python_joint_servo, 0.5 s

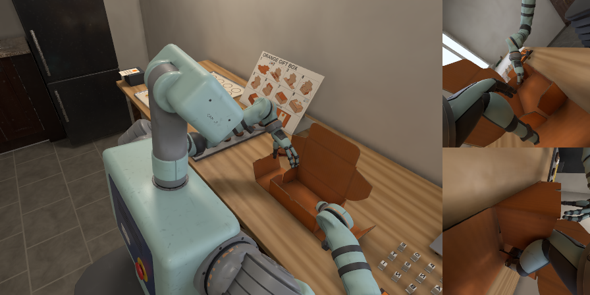R joints 41 41 -46 109 42 -59 -18, 536 -94 25, 74 -17 -65, 14 99 -10, 0, tips 12 26 103, 17 36 103, 4 38 103. L joints 47 33 -13 86 119 -107 -20, 520 136 108, 5 -21 -98, -2 98 -21, 81, tips 12 8 104, 17 -86 105, 3 -86 106. Torso joints 261. Base. Camera -104 -369 757, 45 66 -61, 82 -57 0
right.servo_j([0.711, 0.711, -0.811, 1.905, 0.733, -1.031, -0.312])
right.gripper.move(0.000)
right.move_thumb(0.012, 0.026, 0.103)
right.move_index(0.017, 0.036, 0.103)
right.move_middle(0.004, 0.038, 0.103)
left.servo_j([0.824, 0.567, -0.226, 1.505, 2.070, -1.875, -0.349])
left.gripper.move(0.081)
left.move_thumb(0.012, 0.008, 0.104)
left.move_index(0.017, -0.086, 0.105)
left.move_middle(0.003, -0.086, 0.106)
torso.move(0.261)
base.move(0.000, 0.000, 0.000)

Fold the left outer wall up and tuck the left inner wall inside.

right.servo_j([0.688, 0.705, -0.810, 1.904, 0.678, -1.003, -0.320])
right.move_thumb(0.015, 0.044, 0.097)
right.move_index(0.016, 0.026, 0.098)
right.move_middle(0.004, 0.033, 0.099)
left.servo_j([0.751, 0.639, -0.130, 1.481, 2.271, -1.916, -0.411])
left.move_thumb(0.012, 0.011, 0.104)
left.move_index(0.017, -0.089, 0.104)
left.move_middle(0.003, -0.090, 0.105)
